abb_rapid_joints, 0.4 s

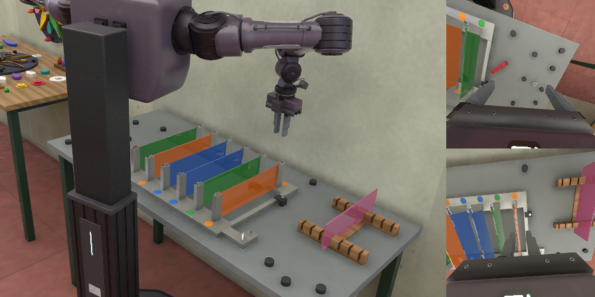R joints 111 71 -128 118 -71 -3 -31, 384 -325 260, 0 0 -100, -26 -97 0, 22. L joints 112 76 -127 116 -74 -2 126, 383 357 267, 0 0 -100, 3 100 0, 110. Torso joints 870. Base. Camera -997 -835 891, 80 42 -44, 48 -87 6
T_ROB_R: MoveAbsJ [111.1,71.4,-128.2,118.1,-70.5,-2.6,-31.1], vmax, fine, tool0;
T_ROB_R: g_MoveTo 22.2;
T_ROB_L: MoveAbsJ [112.1,76.4,-127.1,116.0,-73.7,-2.3,126.1], vmax, fine, tool0;
T_ROB_L: g_MoveTo 110.0;
Set_torso [870.2];
Set_base [0.0,0.0,0.0];

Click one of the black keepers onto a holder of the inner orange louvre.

T_ROB_R: MoveAbsJ [112.8,76.0,-127.8,115.7,-73.4,-2.1,-37.6], vmax, fine, tool0;
T_ROB_L: MoveAbsJ [112.1,76.3,-127.2,115.9,-73.6,-2.2,126.1], vmax, fine, tool0;
Set_base [-0.1,-0.1,0.0];
